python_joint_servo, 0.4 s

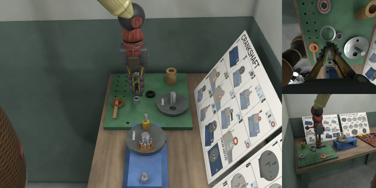R joints -7 26 33 84 1 36 117, 628 81 83, 1 1 -100, 94 -34 1, 14. Torso joints 302. Camera 418 -713 743, 21 74 -64, 95 -31 -4
arm.servo_j([-0.128, 0.448, 0.568, 1.472, 0.013, 0.634, 2.038])
arm.gripper.move(0.014)
torso.move(0.302)

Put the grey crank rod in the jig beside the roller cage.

arm.servo_j([0.013, 0.301, 0.534, 1.559, 0.008, 0.741, 1.911])
arm.gripper.move(0.007)
